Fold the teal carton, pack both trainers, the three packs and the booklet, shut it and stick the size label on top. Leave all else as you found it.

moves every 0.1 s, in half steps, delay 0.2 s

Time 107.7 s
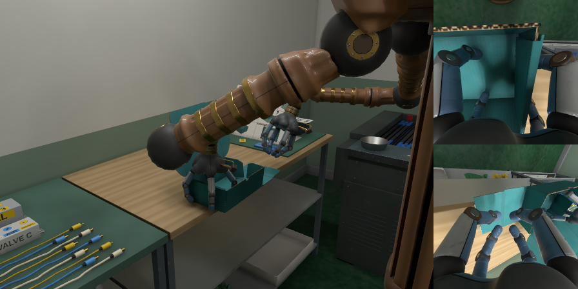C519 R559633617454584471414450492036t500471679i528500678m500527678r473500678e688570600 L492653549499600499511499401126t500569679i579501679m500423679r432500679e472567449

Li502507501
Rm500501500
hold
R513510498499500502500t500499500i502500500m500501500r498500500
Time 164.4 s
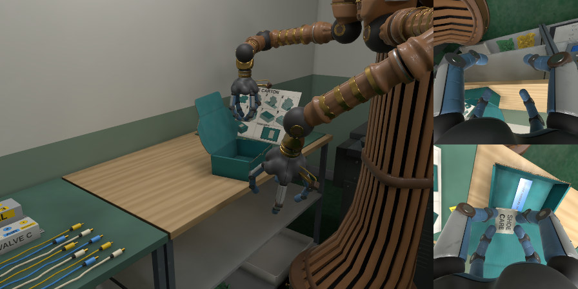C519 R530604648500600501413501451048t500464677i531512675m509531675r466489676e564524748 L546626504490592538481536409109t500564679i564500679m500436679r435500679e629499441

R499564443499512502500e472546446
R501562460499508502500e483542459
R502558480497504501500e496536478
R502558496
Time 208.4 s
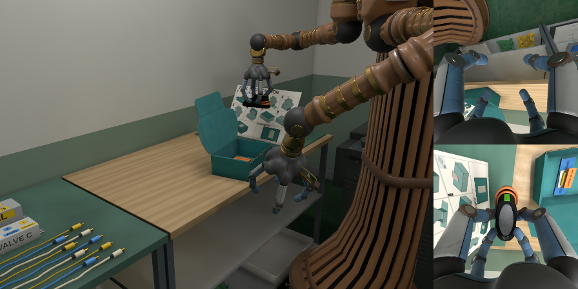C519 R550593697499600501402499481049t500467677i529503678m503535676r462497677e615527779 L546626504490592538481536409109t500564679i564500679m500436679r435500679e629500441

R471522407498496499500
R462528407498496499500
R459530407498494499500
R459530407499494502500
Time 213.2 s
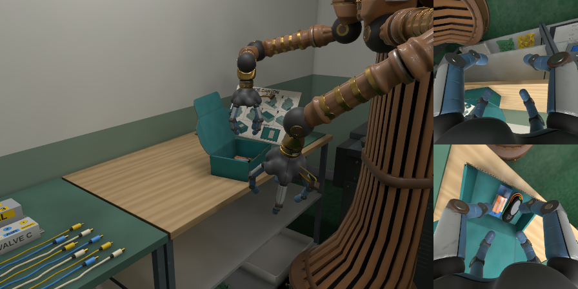C519 R530609625500600500426500433084t500448679i552500679m500552679r449500678e552536727 L546627503490592538481536409109t500564679i564500679m500436679r435500679e629499441

R503496504
hold
hold
hold
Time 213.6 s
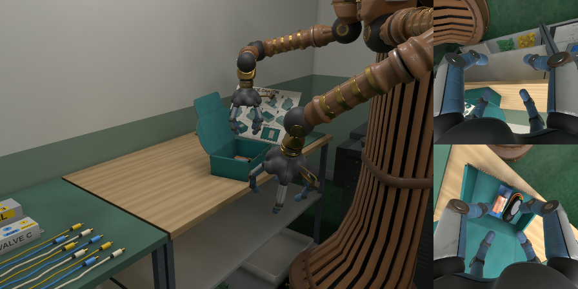C519 R530609625500600500426500433084t500448679i552500679m500552679r449500678e552535727 L546626504490592538481536409109t500564679i564500679m500436679r435500679e629499441

R510470544500496500500i501500500m500501500r499500500
R519440586500492500500t500499500r498500500
R525428600498492499500i501500500m500501500e550454588
R524430602500492500500t500498500i502500500m500501500
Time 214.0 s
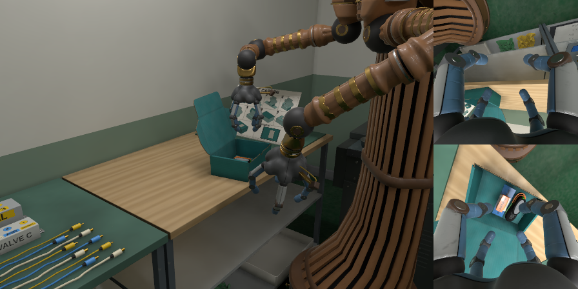C519 R531605631500600500427500431084t500448679i552500679m500552679r448500678e553534730 L546627504490592539481536409109t500564679i564500679m500436679r435500679e629499441

R521436605500490500500t500499500m500501500
R518444605501490498500i501500500
R512458611501488498500e578466574
R509470618501484498500t500499500m500501500r499500500e589468575
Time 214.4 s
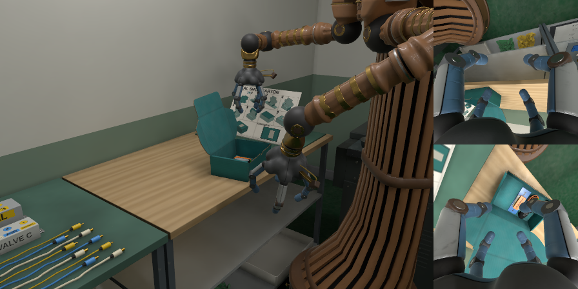C519 R535590653499600499432499426087t500446679i554500679m500553679r447500678e567525750 L546626504490592538481536409109t500564679i564500679m500436679r435500679e629499441

R506478624501484498500
R502484626503484499500
R502488626503484499500
R502488626501484498500i501500500m500501500r499500500e593482546
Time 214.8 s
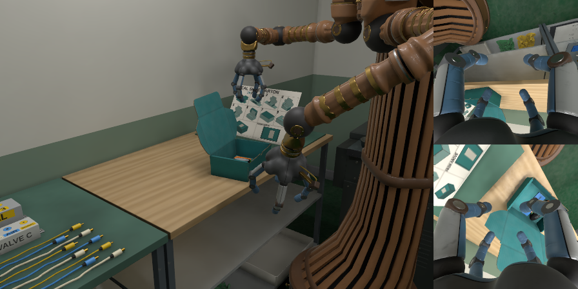C519 R537584679500600499441499419088t500446679i554500679m500554679r446500678e587519767 L546626504490592538481536409109t500564679i564500679m500436679r435500679e629499441

R500488625500482500500
R500486625502482501500
R503488624502484501500e580486525
R501488624502484501500t500499500i501500500m500501500r499500500e574486519
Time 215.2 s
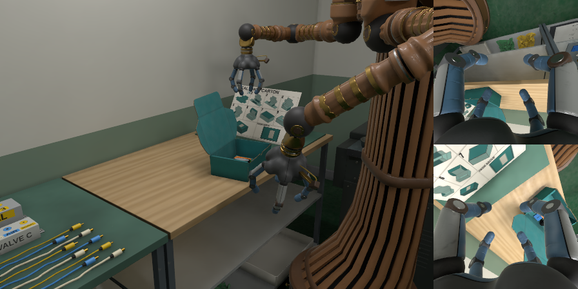C519 R536582707500600499453499412089t500445679i554500679m500555679r445500678e609517778 L546626504490592538481536409109t500564679i564500679m500436679r435500679e629499441

R501486624502484501500e561486513
R501486624503484499500
R501490624503484499500
R500486625502484501500e545490506
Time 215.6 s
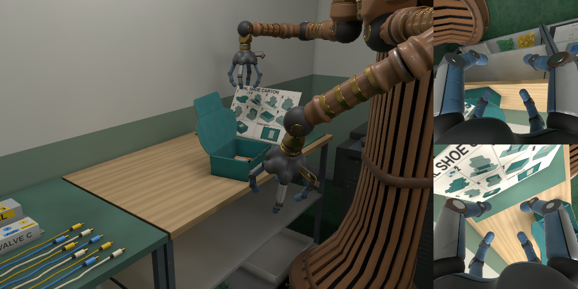C519 R536579734500600499465499406091t500445679i555500679m500555679r445500679e627514783 L546626504490592538481536409109t500564679i564500679m500436679r435500679e629499441

R501488624502484501500e532486504
R501486624504482502500e526486503
R500486621502482501500e515490501
R499486623502484501500t500499500i501500500m500501500r499500500e509492500
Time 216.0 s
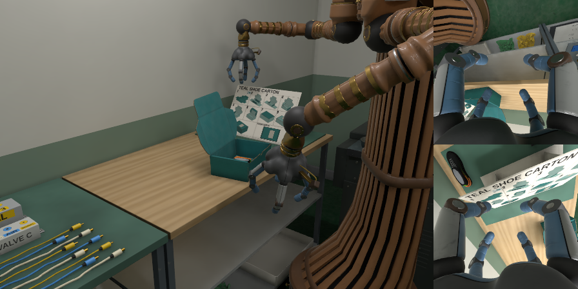C519 R536577762501600499478499403091t500445679i555500679m500555679r445500679e637512784 L546626504490592538481536409109t500564679i564500679m500436679r435500679e629499441

R499488623504484502500e502488501
R500490621504484502500e491488500
R499496611502484501500e489496499
R498504599504484502500e478498499
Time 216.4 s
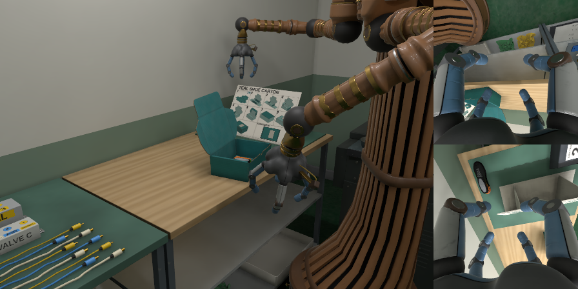C519 R536574790500600499491499400092t500444679i556500679m500556679r444500679e640510785 L546627504490592538481536409109t500564679i564500679m500436679r435500679e629499441

R497528580504486502500e480510498
R495548563504490502500e476526498
R494570545504494500500e477540497
R493588530503494499500e481546494
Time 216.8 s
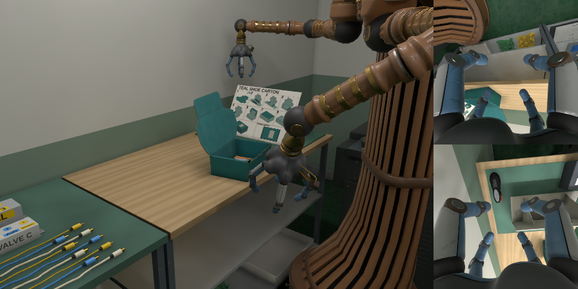C519 R536578811500600499502499400093t500444679i556500679m500556679r444500679e637511784 L546626504490592538481536409109t500564679i564500679m500436679r435500679e629499441

R492600519502494501500e483548493
R493606512502496501500e480556491
R492604511504496502500e478554490
R491606509504494502500e474554488
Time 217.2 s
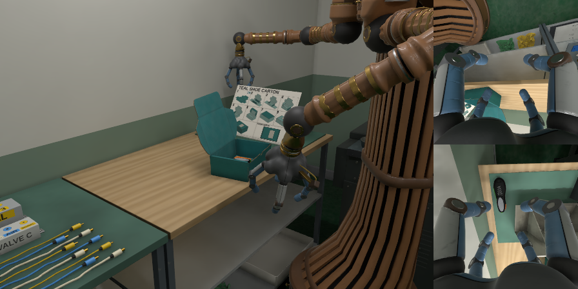C519 R535598818501600499507499400093t500444679i556500679m500556679r444500679e633520784 L546626504490592538481536409109t500564679i564500679m500436679r435500679e629500441

R491604509e472556485
R492598507502496501500e470550484
R495562502
hold
